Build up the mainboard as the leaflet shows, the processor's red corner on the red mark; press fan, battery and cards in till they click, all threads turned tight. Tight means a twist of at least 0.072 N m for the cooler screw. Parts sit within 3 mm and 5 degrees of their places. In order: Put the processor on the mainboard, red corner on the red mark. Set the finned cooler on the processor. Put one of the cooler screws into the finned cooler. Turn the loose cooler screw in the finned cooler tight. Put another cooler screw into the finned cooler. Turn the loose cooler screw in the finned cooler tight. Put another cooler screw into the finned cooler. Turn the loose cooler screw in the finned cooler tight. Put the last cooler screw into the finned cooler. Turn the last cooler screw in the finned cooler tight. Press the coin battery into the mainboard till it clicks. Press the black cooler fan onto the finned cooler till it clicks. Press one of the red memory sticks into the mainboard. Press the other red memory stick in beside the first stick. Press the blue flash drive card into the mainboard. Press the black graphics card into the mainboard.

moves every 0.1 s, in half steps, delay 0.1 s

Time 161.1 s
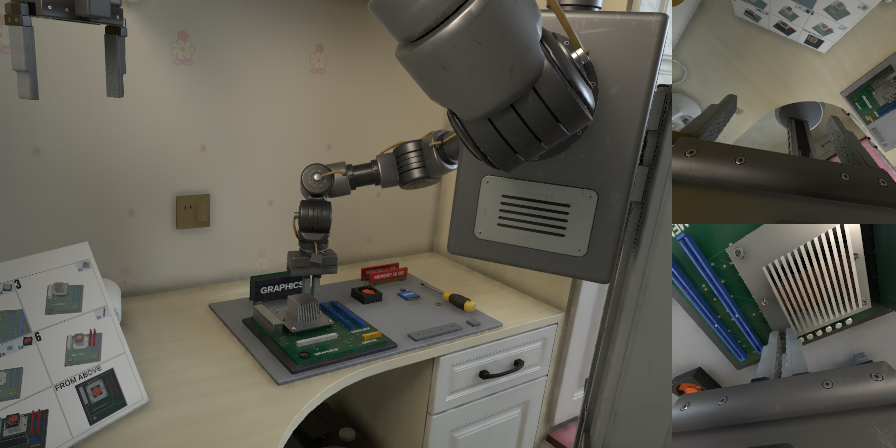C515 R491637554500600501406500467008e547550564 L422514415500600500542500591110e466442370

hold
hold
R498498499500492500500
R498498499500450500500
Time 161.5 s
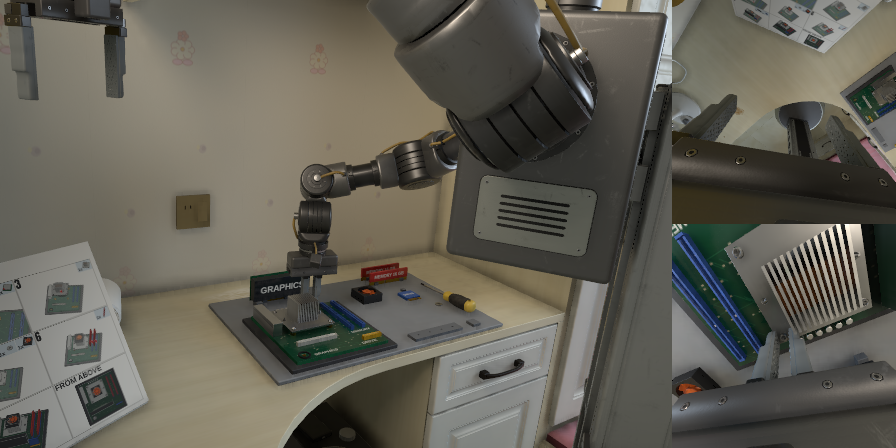C515 R491637555500600501406500467014e547551564 L421514415500600500542500591110e466442370

R500498500500404500500e496478509
R502500501500374500500
R500500500500368500500
R500500500500366500500
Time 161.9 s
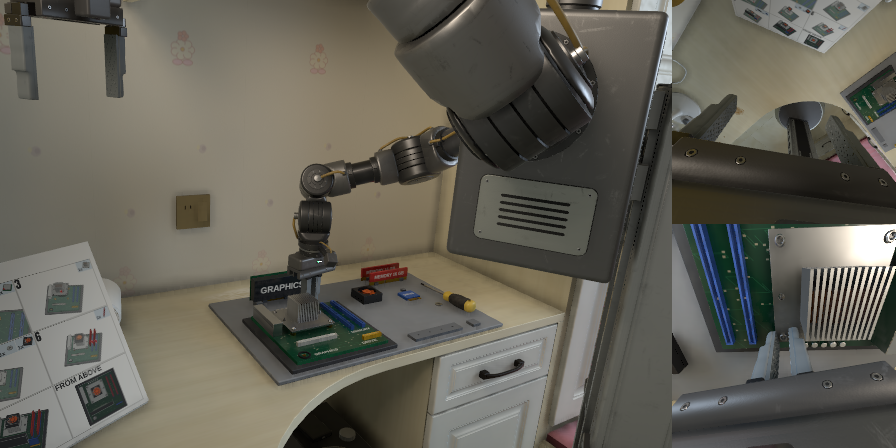C515 R491637554500600501435501424014e546547565 L421514415500600500542500591110e465441370

R500498500500368500500
R500498500500366500500e490472510
R501500498500368500500
R500500500500368500500
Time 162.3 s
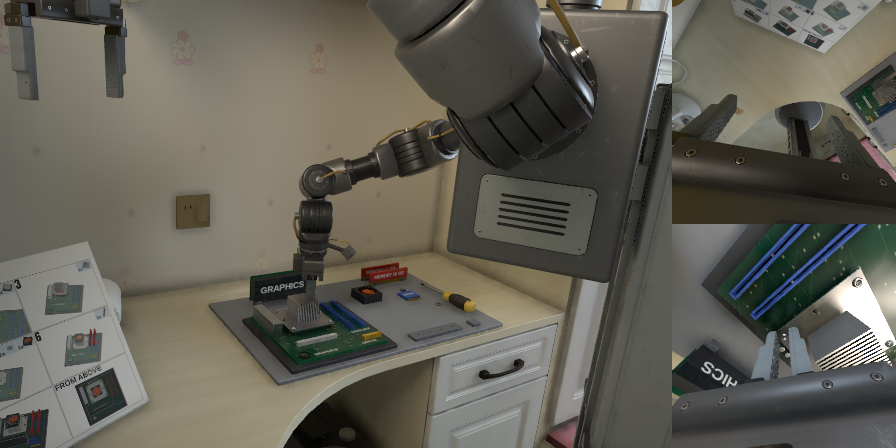C515 R491637554499600500519501402014e545543567 L421514415500600500542500591110e465441370

R500500500500366500500
R500498500500368500500e486470505
R500498500500366500500
R501500498502368501500
